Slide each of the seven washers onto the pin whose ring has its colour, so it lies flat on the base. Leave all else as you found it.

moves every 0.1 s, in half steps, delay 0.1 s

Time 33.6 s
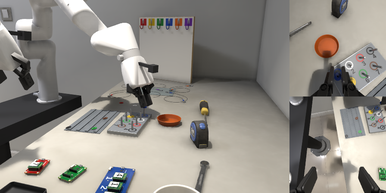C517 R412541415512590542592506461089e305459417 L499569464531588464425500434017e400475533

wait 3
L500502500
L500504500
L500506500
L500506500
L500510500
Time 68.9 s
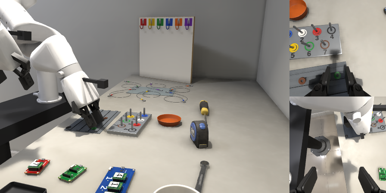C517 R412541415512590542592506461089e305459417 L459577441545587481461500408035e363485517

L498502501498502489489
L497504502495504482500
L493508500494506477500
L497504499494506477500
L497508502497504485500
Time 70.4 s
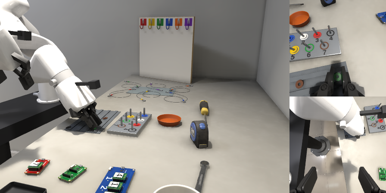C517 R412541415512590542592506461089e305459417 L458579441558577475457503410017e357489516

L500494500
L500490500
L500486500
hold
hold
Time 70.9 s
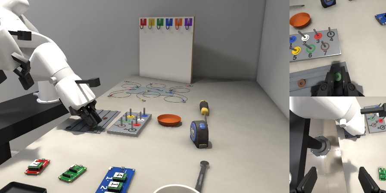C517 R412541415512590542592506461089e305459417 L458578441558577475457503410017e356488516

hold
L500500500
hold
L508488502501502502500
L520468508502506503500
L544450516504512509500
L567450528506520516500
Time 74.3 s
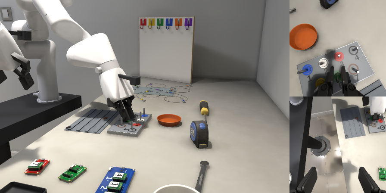C517 R412541415512590542592506461089e305459417 L484577451538587469436500423017e389479524

hold
hold
hold
hold
L498476501500498500500
L493452504498492497500
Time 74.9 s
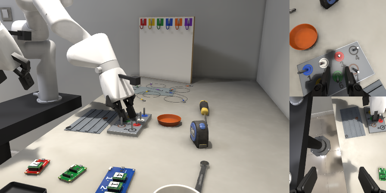C517 R412541415512590542592506461089e305459417 L484577452538587469436500423034e389479524

L476440514494480492500
L451460530495470489500
L435480536496464486500
L434496541494462484500
L436526540496462486500
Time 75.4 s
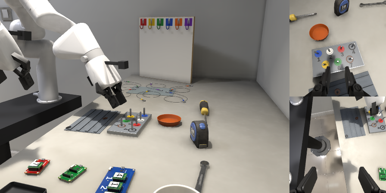C517 R412541415512590542592506461089e305459417 L474566457551582475454501411034e374474528

L444540535494464484500
L462550523497474488500
L483548514497484492500
L499532510
hold
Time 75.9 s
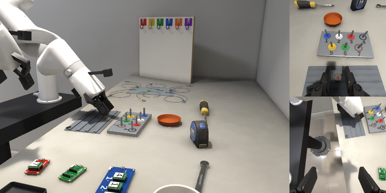C517 R412541415512590542592506461089e305459417 L465576464563576484476500403034e355483522

hold
hold
hold
L499506498501500502489
L498510497502500503500
L498512497
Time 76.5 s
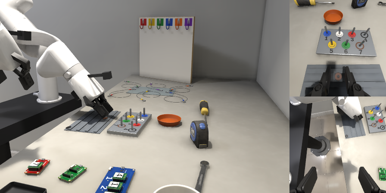C517 R412541415512590542592506461089e305459417 L464578464562577484476500403029e355484521

L499510498
hold
hold
hold
L500500500499500503493
hold
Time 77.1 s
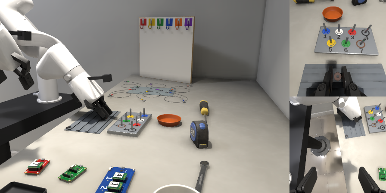C517 R412541415512590542592506461089e305459417 L464579464562577485476500403023e355484520

L500500500500500500500
hold
L500500500
hold
hold
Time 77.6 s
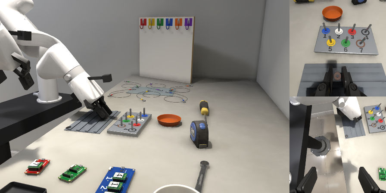C517 R412541415512590542592506461089e305459417 L464580464561578485475500403020e356484520

L500500500
hold
L500496500
L500492500
L500486500
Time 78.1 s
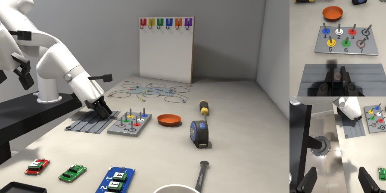C517 R412541415512590542592506461089e305459417 L464579464561578485476500403018e356484520

L500490500
L500494500
hold
hold
hold
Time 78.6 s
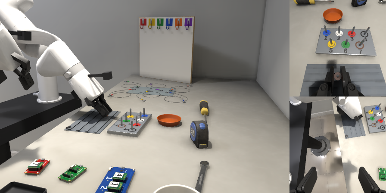C517 R412541415512590542592506461089e305459417 L464577464561578485476500403018e355483521

L509480489501508502500
L518462476503516505500e528474517
L531448463504526509500e553464525
L530460458507534514500
L540464452506536513500
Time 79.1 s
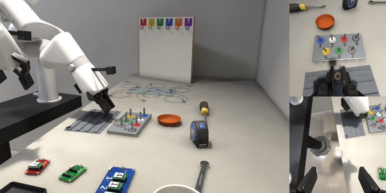C517 R412541415512590542592506461089e305459417 L468570458555581479463501407018e360479524

L539476447506536513500
L539490440506538513500
L543498442504536514500
L538514453503528512500
L526522463500518507500
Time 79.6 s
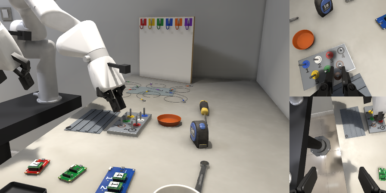C517 R412541415512590541592506461089e305459417 L478567445538587470436501423018e381476525

L509522482499508503500
L503510493
hold
hold
hold
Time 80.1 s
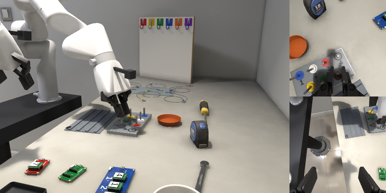C517 R412541415512590542592506461089e305459417 L481570441535588468432500427018e387480523

hold
L500502500
hold
L500504500
L500504500
L500508500
L500510500
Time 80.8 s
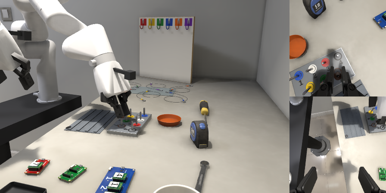C517 R412541415512590542592506461089e305459417 L481570441535588468432500427018e387480522

L500514500
L500518500
L500524500
L500524500
L500520500
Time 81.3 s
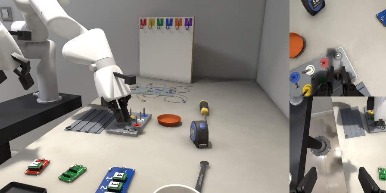C517 R412541415512590542592506461089e305459417 L481574441534588468432500427018e388481521

L500512500
L500506500
L500500500500500500517
L500500500
hold
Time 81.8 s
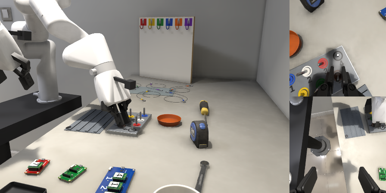C517 R412541415512590542592506461089e305459417 L481577441534588468432500427019e389482520

hold
hold
hold
L500478500500498500500
L496458501499496498500
L474440501494488492500
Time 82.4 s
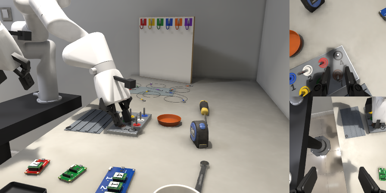C517 R412541415512590542592506461089e305459417 L481575441535588468432500426035e389482521

L443452504494480487500e418476511
L415468502492474481500e391488503
L410486502491472479500e377506495
L409504508492470481500
L407502504491470479500
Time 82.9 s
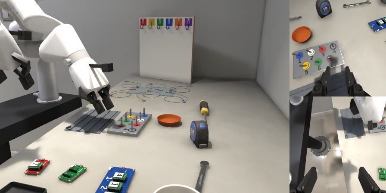C517 R412541415512590542592506461089e305459417 L464566442551581470448502415035e369478523

L406504503490470478500
L407512504490470478500
L413526503491472479500
L422542502493476483500
L452548503497482488500
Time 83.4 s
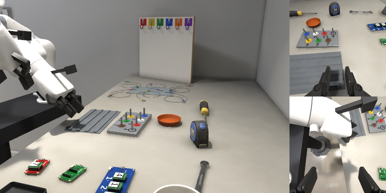C517 R412541415512590542592506461089e305459417 L441570443570568479470500405035e334494524

L477542501497490492500
L496524501
L496512501
hold
hold
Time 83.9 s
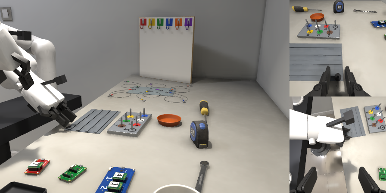C517 R412541415512590542592506461089e305459417 L436577443574564482476500403035e325507524

hold
L499506498501500502489
L499510498
L499512498
L500512500
hold
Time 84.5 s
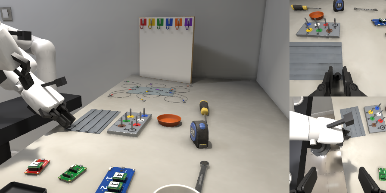C517 R412541415512590542592506461089e305459417 L436579443574565482476500403024e325507523

L501504502
hold
L501500502500500500492
L500500500
hold
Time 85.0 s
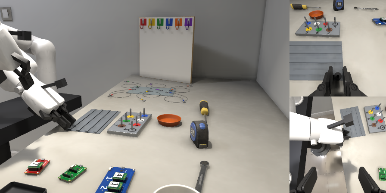C517 R412541415512590542592506461089e305459417 L436579444574565482476500403021e325507523

hold
hold
hold
L500498500
L500496500
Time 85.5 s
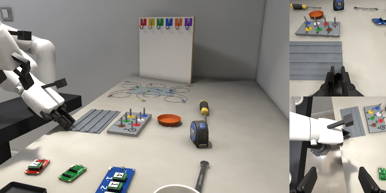C517 R412541415512590542592506461089e305459417 L436580443574565482476500403016e325507523

L500492500
L500488500
L500488500
hold
hold
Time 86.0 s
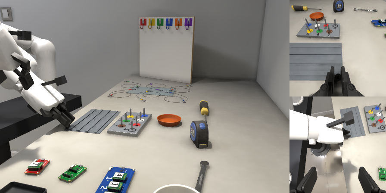C517 R412541415512590542592506461089e305459417 L436577443574565482476500403016e325506524

hold
hold
hold
hold
L498498501503504508519
